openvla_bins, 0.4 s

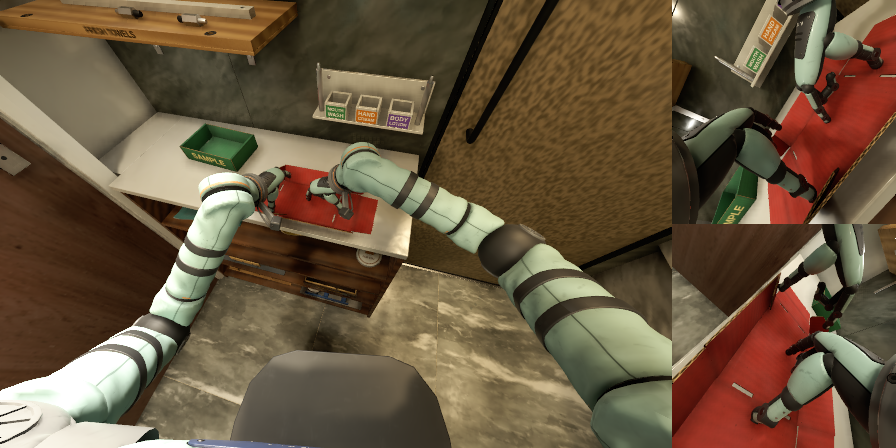R -31 -53 598, 7 43 90, -90 -36 25, 58, tips 13 -9 102, 13 88 104, 5 37 63. L -140 -80 567, -4 24 97, -37 90 -24, 60, tips 12 10 103, 13 -89 103, 5 -37 63. Base. Camera 1284, -1 -54 -84

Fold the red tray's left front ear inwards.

128 128 128 128 128 128 138 128 128 128 128 128 128 128 128 128 128 129 128 128 128 128 193 129 127 128 128 128 128 128 128 128 128 128 128
